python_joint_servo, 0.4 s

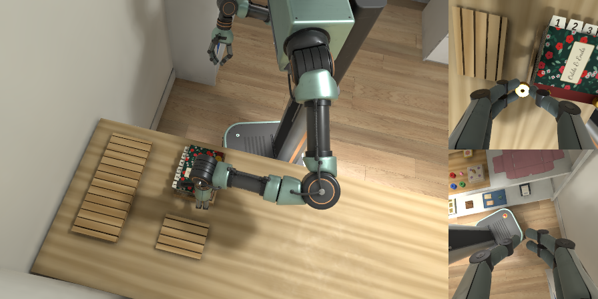R joints -30 0 138 23 -100 31, 276 -149 83, 12 38 -92, 91 -42 -6, 8, tips 0 -13 146, 12 12 146, -12 12 147. L joints -16 66 113 60 -85 101, 368 453 109, 1 3 -100, -17 -99 -3, 14, tips 0 17 145, 12 -13 146, -12 -15 147. Torso joints 772. Base. Camera 380 802 1245, -8 -42 -90, -100 7 5
right.servo_j([-0.515, 0.007, 2.405, 0.402, -1.744, 0.547])
right.gripper.move(0.008)
right.move_thumb(0.000, -0.013, 0.146)
right.move_index(0.012, 0.012, 0.146)
right.move_middle(-0.012, 0.012, 0.147)
left.servo_j([-0.273, 1.151, 1.969, 1.050, -1.480, 1.770])
left.gripper.move(0.014)
left.move_thumb(0.000, 0.017, 0.145)
left.move_index(0.012, -0.013, 0.146)
left.move_middle(-0.012, -0.015, 0.147)
torso.move(0.772)
base.move(0.000, 0.000, 0.000)

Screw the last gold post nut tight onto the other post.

right.move_thumb(0.000, -0.013, 0.145)
left.servo_j([-0.399, 1.170, 2.162, 0.992, -1.457, 2.153])
left.gripper.move(0.000)
left.move_thumb(0.000, 0.001, 0.138)
left.move_index(0.012, -0.002, 0.141)
left.move_middle(-0.012, -0.002, 0.142)
